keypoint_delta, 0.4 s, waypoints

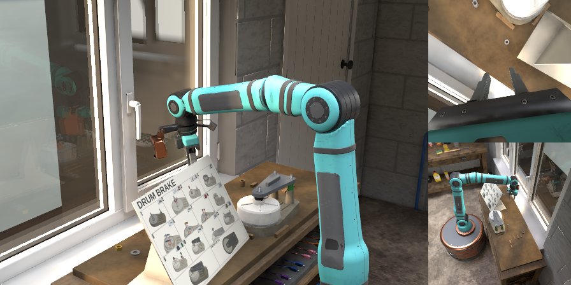R -66 645 1724, 13 99 4, 26 0 -97, 42. Base. Camera 1564, 0 31 95, 100 -1 0

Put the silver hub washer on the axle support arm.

R406529430534497491495497487 B500500500
